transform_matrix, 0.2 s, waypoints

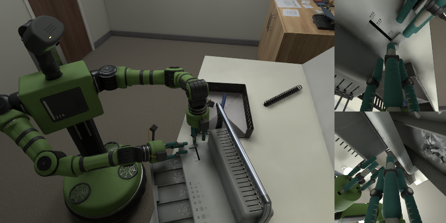R 486 360 61, 14 96 -24, -4 -24 -97, 26. L 495 424 92, 6 3 -100, -64 -76 -7, 31. Camera 922 86 722, -67 33 -67, 48 88 -5
right matrix: 0.989 -0.037 0.142 0.486 -0.146 -0.240 0.960 0.360 -0.001 -0.970 -0.243 0.061; gripper: 0.026
left matrix: 0.762 -0.644 0.063 0.495 -0.647 -0.762 0.034 0.424 0.026 -0.066 -0.997 0.092; gripper: 0.031

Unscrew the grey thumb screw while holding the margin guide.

right matrix: 0.989 -0.037 0.142 0.486 -0.147 -0.240 0.960 0.360 -0.001 -0.970 -0.243 0.062
left matrix: 0.763 -0.643 0.065 0.495 -0.646 -0.762 0.040 0.424 0.023 -0.073 -0.997 0.091
